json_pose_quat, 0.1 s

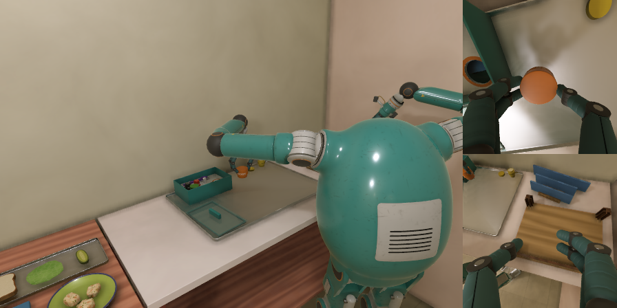R 476 -192 256, 41 49 -77, 76 -65 0, 53, tips 0 -36 145, 12 34 147, -12 35 147. L 464 424 92, 1 0 -100, 32 -95 0, 49, tips 0 33 145, 12 -34 147, -12 -33 147. Base. Camera -920 487 689, 94 -1 -35, -3 -100 -6
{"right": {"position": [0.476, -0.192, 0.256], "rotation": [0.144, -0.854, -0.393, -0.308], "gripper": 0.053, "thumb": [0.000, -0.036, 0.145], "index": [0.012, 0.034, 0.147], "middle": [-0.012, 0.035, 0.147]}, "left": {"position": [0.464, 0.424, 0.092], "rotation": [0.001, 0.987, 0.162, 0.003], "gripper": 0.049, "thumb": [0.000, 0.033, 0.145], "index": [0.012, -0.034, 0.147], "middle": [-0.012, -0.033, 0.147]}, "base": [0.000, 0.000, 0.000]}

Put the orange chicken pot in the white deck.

{"right": {"position": [0.476, -0.192, 0.255], "rotation": [0.143, -0.854, -0.394, -0.309], "thumb": [0.000, -0.035, 0.145], "index": [0.012, 0.034, 0.146], "middle": [-0.012, 0.034, 0.147]}, "left": {"position": [0.460, 0.437, 0.119], "rotation": [0.002, 0.992, 0.128, 0.003], "gripper": 0.034, "thumb": [0.000, 0.013, 0.140], "index": [0.012, -0.015, 0.143], "middle": [-0.012, -0.016, 0.143]}}
